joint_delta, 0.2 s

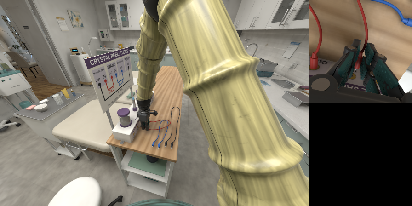R joints 144 -14 12 114 8 -29 -55, 652 -39 57, 0 0 -100, -91 42 0, 12. Torso joints 607. Base. Camera 137 -14 623, 81 -14 -57, -17 -99 0

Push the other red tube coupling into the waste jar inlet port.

R496501504499488506515488 B500500500
